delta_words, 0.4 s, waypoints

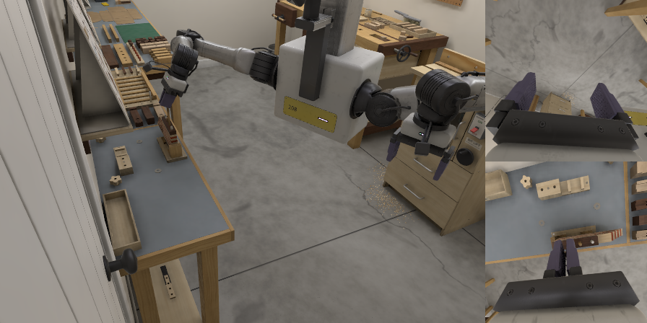R -257 577 1140, -43 88 -19, -41 0 91, 7. L 402 468 654, 0 100 0, -76 0 65, 94. Base. Camera 784, 1 59 81, 100 -2 0

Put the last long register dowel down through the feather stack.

R down 39 tipaway 0 close 7 L right 0 B500500500
